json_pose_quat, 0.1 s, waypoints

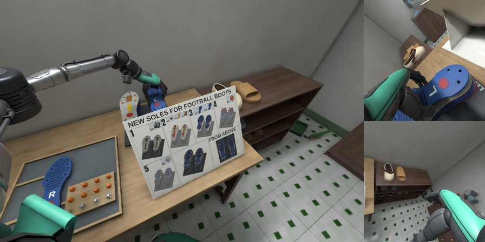R 481 -335 551, 0 0 -100, 100 0 0, 96, tips 15 -12 123, 21 106 124, 4 106 125, -13 107 122, -28 104 102. L 614 356 159, 8 4 -100, -59 81 -2, 51, tips 15 -14 124, 24 -78 125, 6 -82 125, -10 -42 56, -22 -42 50. Base. Head 20 39. Camera 128 29 555, 66 27 -71, 34 -94 -4
{"right": {"position": [0.481, -0.335, 0.551], "rotation": [0.002, -0.706, -0.708, 0.001], "gripper": 0.096, "thumb": [0.015, -0.012, 0.123], "index": [0.021, 0.106, 0.124], "middle": [0.004, 0.106, 0.125], "ring": [-0.013, 0.107, 0.122], "little": [-0.028, 0.104, 0.102]}, "left": {"position": [0.614, 0.356, 0.159], "rotation": [0.045, -0.311, 0.949, 0.006], "gripper": 0.051, "thumb": [0.015, -0.014, 0.124], "index": [0.024, -0.078, 0.125], "middle": [0.006, -0.082, 0.125], "ring": [-0.010, -0.042, 0.056], "little": [-0.022, -0.042, 0.050]}, "base": [0.000, 0.000, 0.000], "head": [0.349, 0.681]}

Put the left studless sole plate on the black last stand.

{"right": {"position": [0.480, -0.335, 0.552], "rotation": [0.001, -0.707, -0.707, 0.000]}, "left": {"position": [0.613, 0.355, 0.153], "rotation": [0.056, -0.307, 0.950, 0.011], "gripper": 0.036, "thumb": [0.017, -0.036, 0.120], "index": [0.023, -0.068, 0.124], "middle": [0.006, -0.070, 0.123], "ring": [-0.010, -0.041, 0.057], "little": [-0.021, -0.041, 0.051]}, "head": [0.344, 0.676]}
